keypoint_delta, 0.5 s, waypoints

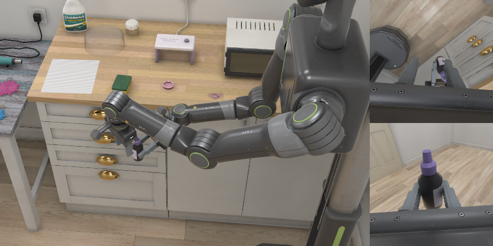R -144 1313 1238, -74 25 -63, -65 -1 76, 37. L -175 1198 1146, 3 99 13, -63 -9 78, 46. Camera 1379, 1 69 73, 100 -2 0

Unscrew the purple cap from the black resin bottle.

R466503424495500505504500494 L499516522546507485442497457
